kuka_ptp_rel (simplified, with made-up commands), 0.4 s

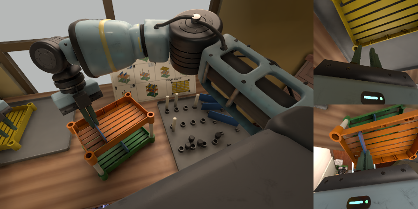R joints 113 0 -103 70 117 -92 49, 434 34 190, -25 -8 -96, 30 -95 0, 2. L joints 95 25 -94 32 -88 82 -123, 633 362 75, 0 0 -100, 77 -64 0, 24. Torso joints 504. Base. Camera 105 -33 546, 64 -29 -71, -41 -91 0

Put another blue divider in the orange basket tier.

R: PTP_REL {A1 0.35, A2 0.28, A3 0.15, A4 0.76, A5 -0.17, A6 0.29, A7 0.47}
R: GRIP(20.4)
L: PTP_REL {A1 0.18, A2 1.33, A3 0.08, A4 2.45, A5 -0.10, A6 -0.36, A7 8.45}
